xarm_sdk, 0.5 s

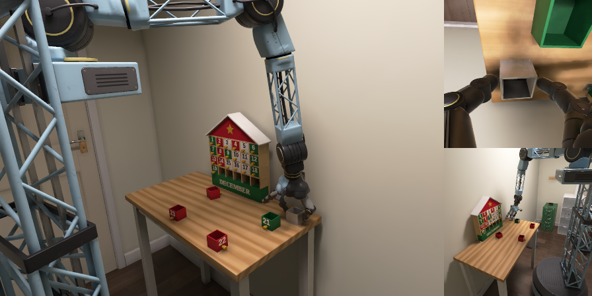R 632 -352 40, 28 6 -96, 22 97 13, 61, tips 0 -44 176, 30 125 157, 0 41 178, -30 124 157. Camera -294 -697 562, 78 57 -25, 57 -82 -7
arm.set_servo_cartesian([632.0, -352.2, 40.4, 172.1, 15.0, 164.9])
arm.set_gripper_position(340)
arm.move_thumb(0.0, -43.6, 175.7)
arm.move_index(30.3, 124.9, 156.6)
arm.move_middle(0.0, 40.6, 177.8)
arm.move_ring(-30.3, 124.2, 157.2)

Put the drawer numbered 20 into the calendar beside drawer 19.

arm.set_servo_cartesian([632.6, -352.3, 40.0, 172.2, 15.0, 164.8])
arm.set_gripper_position(294)
arm.move_thumb(0.0, -38.6, 175.7)
arm.move_index(30.3, 125.5, 155.9)
arm.move_middle(0.0, 35.6, 177.8)
arm.move_ring(-30.3, 124.9, 157.5)
